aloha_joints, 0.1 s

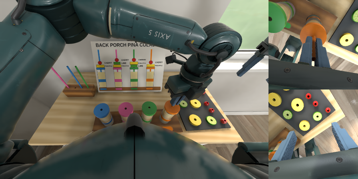R joints 108 84 -79 112 -76 116 -123, 337 -412 270, 0 0 -100, -43 -90 0, 72. L joints 113 -13 -95 90 -67 81 -64, 288 -154 185, 0 1 -100, 26 -97 -1, 7. Torso joints 428. Base. Head 0 50. Camera 106 0 472, 64 0 -77, 0 -100 0
[1.966, -0.228, -1.658, 1.578, -1.175, 1.409, -1.123, 0.06, 1.877, 1.462, -1.371, 1.950, -1.332, 2.027, -2.152, 0.65, 0.428, 0.000, 0.000, 0.000, 0.002, 0.872]

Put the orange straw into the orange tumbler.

[1.964, -0.228, -1.661, 1.581, -1.178, 1.405, -1.121, 0.20, 1.878, 1.462, -1.370, 1.950, -1.332, 2.028, -2.152, 0.65, 0.428, 0.000, 0.000, 0.000, 0.001, 0.871]
